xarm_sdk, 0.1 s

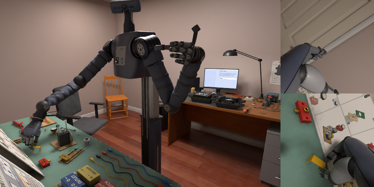R 648 -76 889, 17 -12 -98, 58 81 0, 5, tips 15 32 124, 16 59 125, 6 44 71, -10 40 63, -21 39 57. L 236 534 1397, 95 -29 8, -29 -96 -1, 96, tips 15 12 123, 21 -106 124, 4 -106 125, -13 -107 122, -28 -104 102. Base. Camera 637 978 1383, -54 -81 -23, -83 56 -2
right.set_servo_cartesian([647.9, -76.1, 889.0, 179.8, 11.9, 144.4])
right.set_gripper_position(43)
right.move_thumb(14.9, 31.6, 124.3)
right.move_index(15.6, 59.4, 125.2)
right.move_middle(6.3, 43.7, 71.2)
right.move_ring(-9.6, 40.4, 63.2)
right.move_little(-21.5, 39.3, 57.0)
left.set_servo_cartesian([236.1, 534.3, 1397.0, -9.3, -85.1, 172.6])
left.set_gripper_position(850)
left.move_thumb(15.0, 12.0, 123.1)
left.move_index(21.1, -105.6, 124.2)
left.move_middle(4.0, -106.2, 125.3)
left.move_ring(-12.6, -106.9, 121.5)
left.move_little(-28.2, -104.4, 102.2)
base.move(0.0, 0.0, 0.0)

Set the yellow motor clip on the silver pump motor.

right.set_servo_cartesian([642.1, -80.1, 905.9, 179.8, 11.9, 143.9])
right.set_gripper_position(0)
right.move_thumb(15.1, 34.9, 123.1)
right.move_index(15.8, 56.3, 124.3)
right.move_middle(6.3, 43.5, 70.9)
right.move_ring(-9.6, 40.5, 63.6)
right.move_little(-21.3, 39.2, 56.9)
left.set_servo_cartesian([235.8, 534.0, 1397.1, -9.6, -85.1, 172.8])
